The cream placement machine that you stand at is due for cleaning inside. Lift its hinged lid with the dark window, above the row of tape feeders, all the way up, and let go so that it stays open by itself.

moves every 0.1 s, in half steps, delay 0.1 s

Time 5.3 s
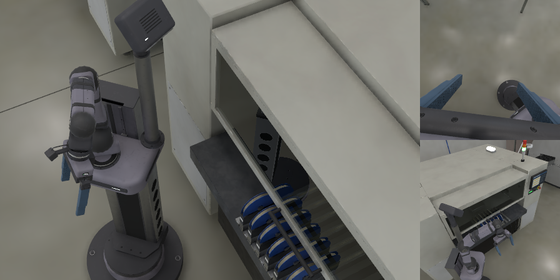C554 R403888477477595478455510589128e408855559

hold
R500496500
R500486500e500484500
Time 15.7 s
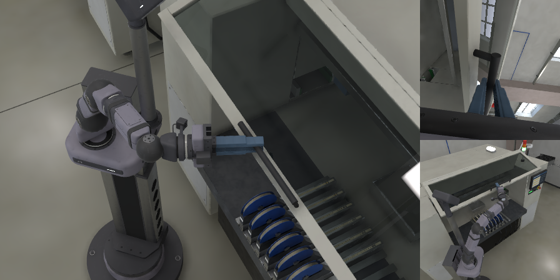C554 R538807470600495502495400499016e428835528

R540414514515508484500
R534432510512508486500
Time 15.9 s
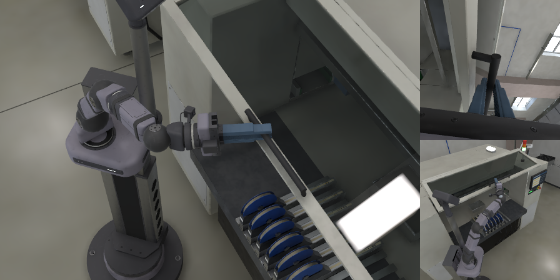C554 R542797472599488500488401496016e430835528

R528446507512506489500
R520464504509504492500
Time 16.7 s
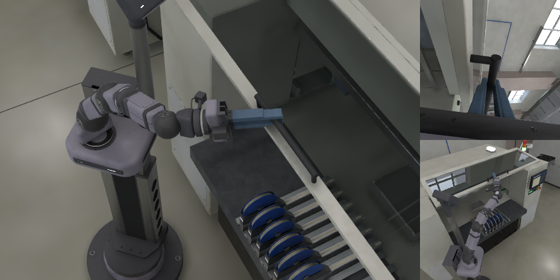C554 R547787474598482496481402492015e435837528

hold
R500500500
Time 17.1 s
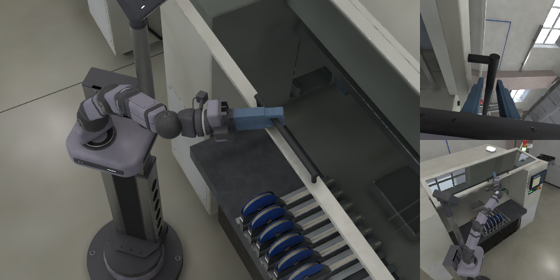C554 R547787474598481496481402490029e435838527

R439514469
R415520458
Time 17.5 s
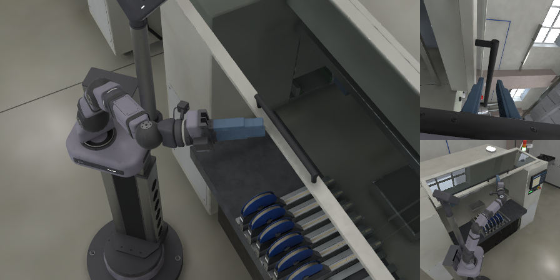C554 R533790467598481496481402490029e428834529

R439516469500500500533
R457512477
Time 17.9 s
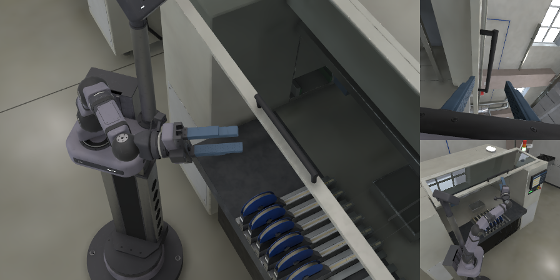C554 R521793461598481496481402490070e422833529

hold
hold
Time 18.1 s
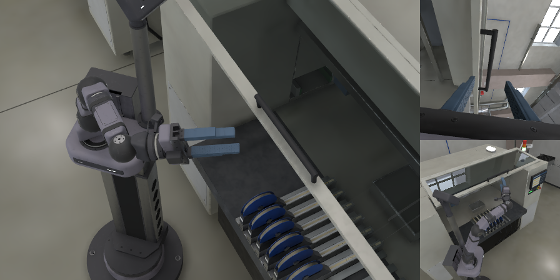C554 R520793461598481496481402490070e421832529

hold
hold
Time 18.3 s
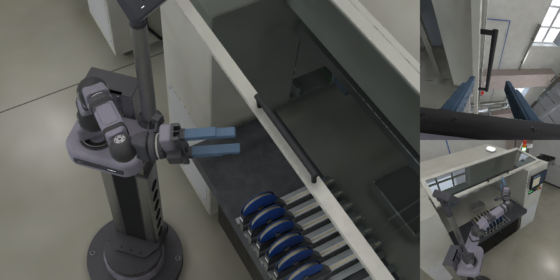C554 R520793461598481496481402490070e421832529

hold
hold
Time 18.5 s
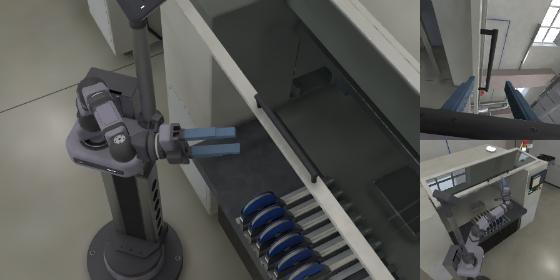C554 R520793461598481496481402490070e421832529

hold
hold
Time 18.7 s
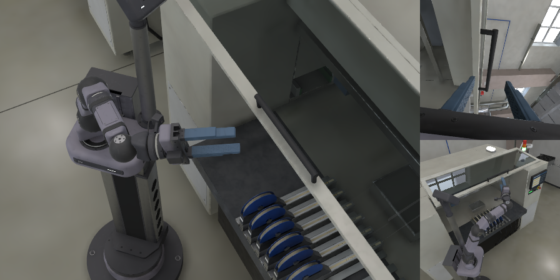C554 R520793461598481496481402490070e421832529

hold
hold
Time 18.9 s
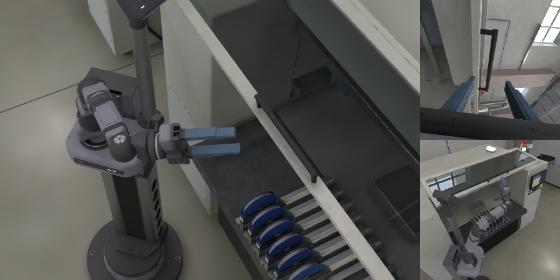C554 R520793461598481496481402490070e421832529

done
